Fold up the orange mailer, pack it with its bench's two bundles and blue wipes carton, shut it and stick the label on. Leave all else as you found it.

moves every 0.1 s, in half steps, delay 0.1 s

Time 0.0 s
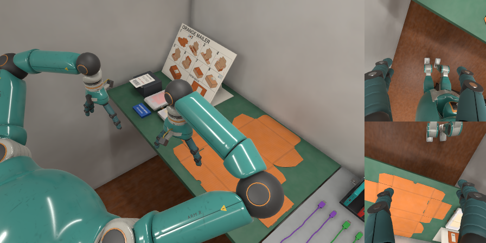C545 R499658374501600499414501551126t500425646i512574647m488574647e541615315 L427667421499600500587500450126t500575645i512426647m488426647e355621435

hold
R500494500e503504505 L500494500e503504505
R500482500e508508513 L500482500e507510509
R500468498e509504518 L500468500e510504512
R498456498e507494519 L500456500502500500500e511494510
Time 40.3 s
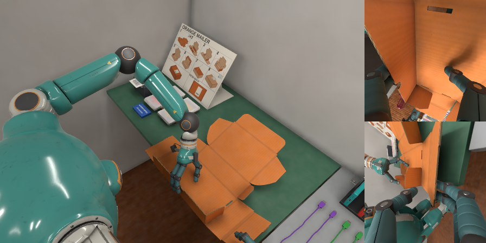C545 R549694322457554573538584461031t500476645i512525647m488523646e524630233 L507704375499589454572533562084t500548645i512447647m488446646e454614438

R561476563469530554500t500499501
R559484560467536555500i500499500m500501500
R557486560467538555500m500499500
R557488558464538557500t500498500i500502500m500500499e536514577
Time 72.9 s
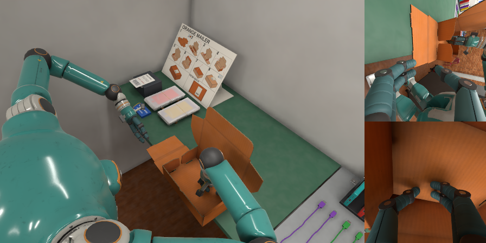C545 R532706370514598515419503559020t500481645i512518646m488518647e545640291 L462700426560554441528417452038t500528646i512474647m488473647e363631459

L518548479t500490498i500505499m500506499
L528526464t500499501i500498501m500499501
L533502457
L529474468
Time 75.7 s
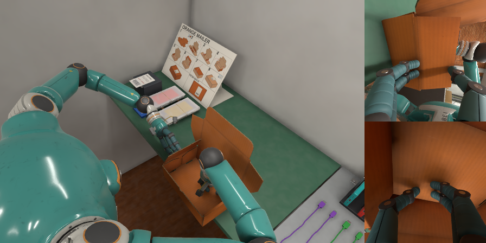C545 R532706370514598515419503559020t500481645i512518646m488518647e545640291 L496689399556536425514407466056t500555646i512484643m488480644e395647463

L498500500t500463495i500495502m500502500
L504478499499500496500t500505501i500483504m500487503
L504480503491500492500t500526506i500474504m500475504
L503486509482502487500t500515506i500490503m500490503
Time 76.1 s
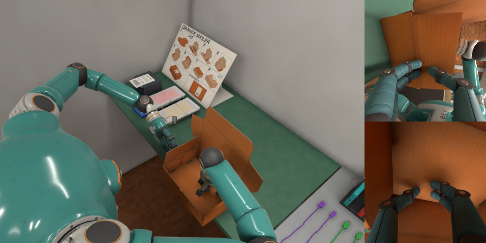C545 R532706370514598515419503559020t500481645i512518646m488518647e545640291 L496688399556535425513407467017t500516640i512482644m488481644e394647463

L502498514473504481500t500517503i500490501m500490501
L499508518467504476500t500511501i500496500m500496500
Ri500526505 L499516518469504479500
L502520514478502484500t500498500i500503500m500504500e500556474
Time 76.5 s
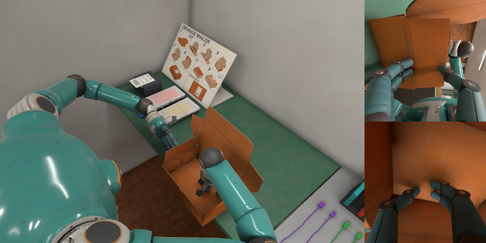C545 R532706370514598515419503559020t500481645i512518646m488518647e545639291 L496686401557516420502402482053t500537646i512467647m488467647e390661458

L503522509t500496500e504524488
L504522501503500505500t500489500i500505501m500505500e504498501
L505518493520498515500t500494499i500505500m500505499
L506512491533496524500t500484496i500512497m500512497
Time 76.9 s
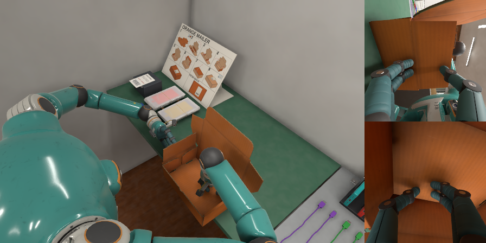C545 R532706370514598515419503559021t500481645i512518646m488518647e545639291 L496690403557503418494400493051t500537646i512469647m488469647e391667455

L504510488538496528500t500477493i500519495m500519495
L504508488536496526500t500481494i500514496m500515496
L505504495520498515500t500508503i500492502m500492502
Lt500518507i500486504
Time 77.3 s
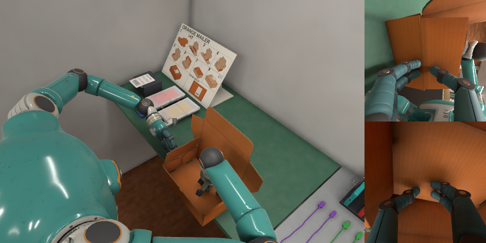C545 R532706370514598515419503559021t500481645i512518646m488518647e545639291 L496692400556534424512406467013t500515640i512485643m488485643e394650462

Lt500522507
L504502499500500500500t500518504
Lt500513502
hold
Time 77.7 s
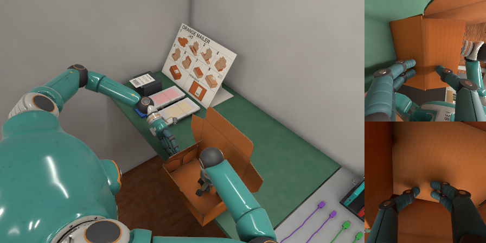C545 R532706370514598515419503559020t500481645i512518646m488518647e545639291 L496692401556537425514407465043t500532646i512472647m488472646e395648462

R502502500500500500500 L502502502t500503501
Lt500501500
Ri500520503 L502500500t500497500
Ri500512502 Lt500495499
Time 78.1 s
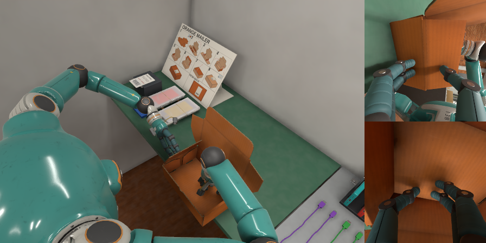C545 R532705370514598515419502559026t500481645i512528650m488518647e545639290 L496693401555537425514407465050t500539647i512472647m488472646e394648462

Ri500509502 Lt500494499
R498514500i500506501 L502508500t500494499
R498524500i500503501 L501518506502500502500t500494499
R498530498496502497500i500501500 L499522508t500494499
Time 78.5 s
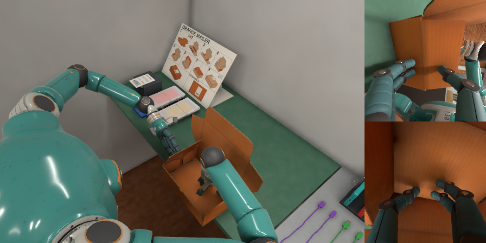C545 R532705370514598516419502559027t500481645i512530650m488518647e545639290 L496692401556537425514407465046t500535646i512472647m488472646e395648462

R501530496i500500501 L501516504502500502500t500494499
Ri500500501 Lt500495499
Ri500499501
Ri500498501 Lt500496499
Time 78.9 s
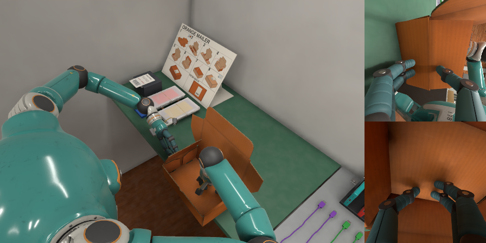C545 R531706371514598516419502559024t500481645i512526648m488518647e545640291 L496695402555538425515408465042t500531646i512472647m488472646e394649462

Ri500497502 L505500495507500505500
Ri500496502 L509494481524498516500e528442513
Ri500495502 L511488471536496526500e551412512
Ri500495502 L511492469542496529500t500499501e568400507
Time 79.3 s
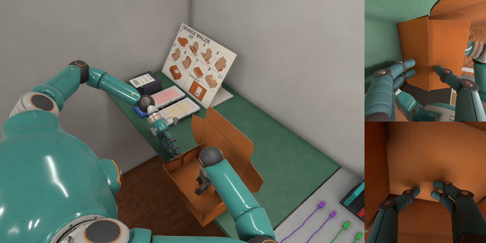C545 R531706372513598516419501559022t500481645i512522647m488518647e545640291 L496694400553550431522414455038t500527644i512471647m488472646e397644463

R508524491i500497502 L512500476544496531500e582404497
Ri500499502 L511508480545496534500t500502502e591420486
L513512484549494534500t500502501e599434474
Ri500504504 L512516486551494537500t500502501e610444461
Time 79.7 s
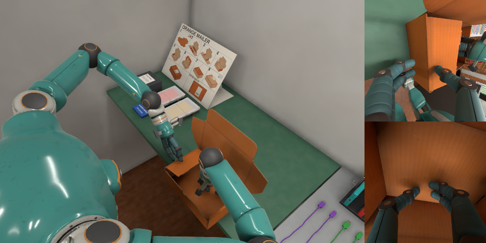C545 R531707371514598516420502559018t500481645i512514645m488518647e545640291 L498694396540579453540439431039t500528645i512471647m488472646e413625463

Ri500506504 L514518488553494537500
Ri500508505 L512524490553494537500t500502501
Ri500511505 L509532493551494537500
Ri500512505 L507538495549494536500t500500501i500501500m500501501
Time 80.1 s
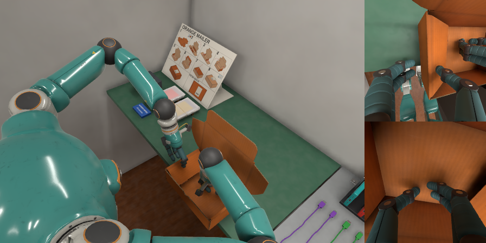C545 R531707371515598515420503559017t500481645i512511644m488518647e545640291 L500697394519598488554480418042t500530646i512471647m488472646e436614452

Ri500514506 L506536499546494532500t500497500m500501500
Ri500515506 L503530505538496526500t500498499i500506500m500505500
Ri500516506 L500524510531496521500t500497499i500501500m500501500
Ri500517506 L498518514522496516500t500491498i500505499m500505499
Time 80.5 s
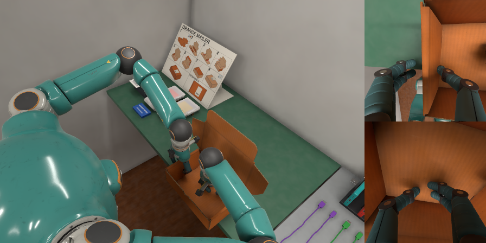C545 R532707371515598515420503559018t500481645i512513645m488518647e545640291 L501703395498598519557516419042t500533646i512474647m488474647e455613436

Ri500517506 Lt500490499i500502499m500503499
Ri500518506 Lm500502499
Ri500518506 Lt500492499
Ri500518506
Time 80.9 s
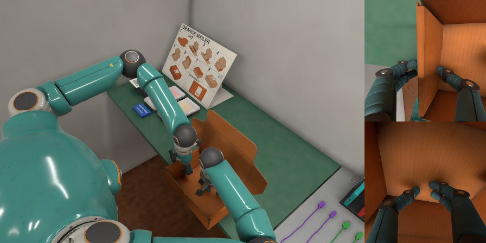C545 R532706371515598515420503559019t500481645i512515645m488518647e545640291 L501703395494597524557523421037t500531645i512477646m488477646e459613431

Ri500518506
Ri500519506
Ri500519506
Ri500520506
hold
Ri500521506
hold
Ri500522506
hold
Ri500522506
Ri500523506
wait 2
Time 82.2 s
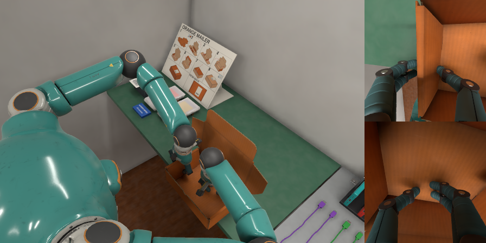C545 R532706371515598516420503559020t500481645i512517646m488518647e545640291 L501703395494597524557523421037t500530645i512477646m488477646e459613431

Ri500523506
hold
hold
hold
hold
hold
hold
hold
hold
hold
hold
hold
hold
hold
hold
hold
Ri500523505
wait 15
L494510511498500500500
L492508513491502494500
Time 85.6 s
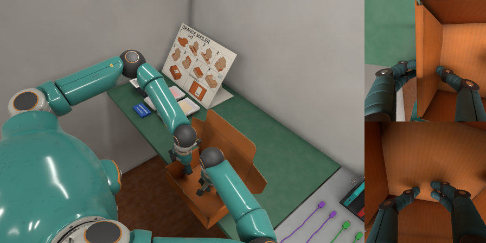C545 R532706371515598516420503559021t500481645i512518646m488518647e545640291 L501703395494597524557523421036t500530645i512477646m488477646e459613431

L492508515485502492500e470498536
L492506515482502489500
L494504513482502489500
Ri500521505 L494504511484502489500
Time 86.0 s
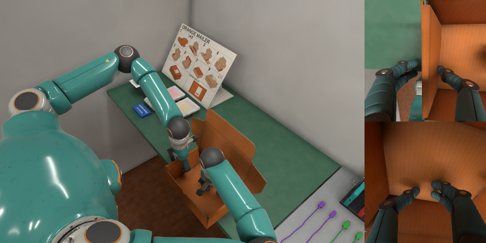C545 R532706371515598516420502559021t500481645i512520647m488518647e545640291 L500703396502599514557510418038t500531645i512477646m488477646e453613438

Ri500520505 L494502511482502489500t500492499
Ri500519505 L494500511482502489500t500491499i500501500m500501500
L494500509487500492500t500490498m500502500
Ri500517505 L497500506498500498500t500488497i500503499m500503499
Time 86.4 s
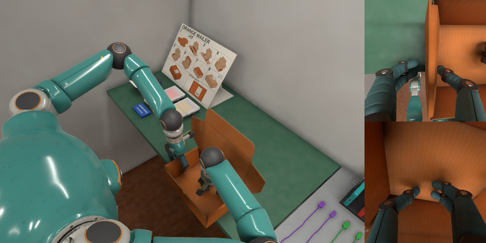C545 R532706371514598516420502559022t500481645i512522647m488518647e545640291 L499704398511599499556493417037t500531646i512477646m488477646e445615446

Ri500516505 L499500504506500503500t500487497i500504499m500504499
Ri500515505 L499500504507498507500t500487497i500504499m500504499
Ri500514505 Lt500486496i500504499m500504499
Ri500513504 L497502508504500503500t500485496i500504499m500504499
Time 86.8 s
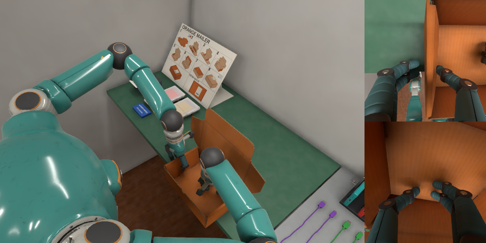C545 R532706371514598516420502559023t500481645i512522648m488518647e545640291 L499703397510600502556496417031t500529646i512481645m488481645e446615446

Ri500512504 L497502508t500484496i500504499m500504500
Ri500511504 Lt500484496i500504500m500504500
Ri500510504 Lt500484495i500504499m500503499
Ri500509503 L502502502500500500500t500483495m500503499
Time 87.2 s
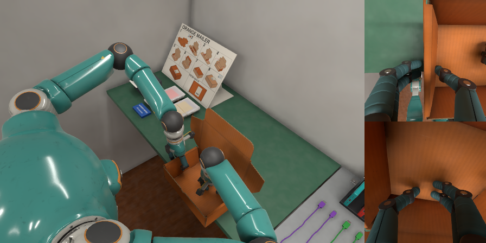C545 R532706371514598516420502559023t500481645i512523648m488518647e545640291 L500703397510600503556497417024t500526645i512485644m488485644e446614445

Ri500507503 Lt500481494i500505499m500505499
Ri500506503 Lt500482494i500505499m500505499
Lt500482494i500507498m500506499
Ri500505503 Lt500486495i500506498m500505498
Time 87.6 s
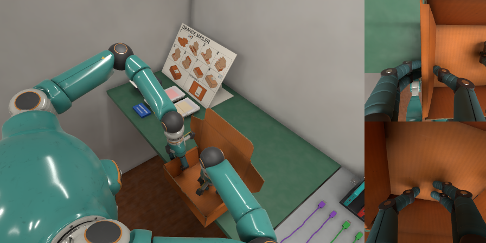C545 R532706371514598516420501559023t500481645i512523648m488518647e545640291 L500704397510599503556497417019t500523645i512487644m488488644e447615445

Ri500504503 Lt500495499i500502500m500501500
Ri500503503 Lt500501500i500499500m500499500
Ri500502502 Lt500502500i500497500m500497500
Ri500502502
Ri500502502
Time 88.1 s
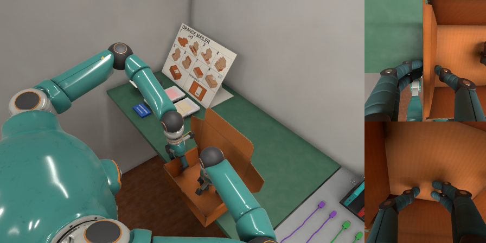C545 R531706371514598516420501559022t500481645i512521647m488518647e545640291 L500703397510599503556497417024t500527646i512486644m488487644e447614445

Ri500501502 L500502502502500502500t500498499
L502502500509498508500
Ri500500502 L504504499516498513500t500497499
L505506495520498515500t500496499
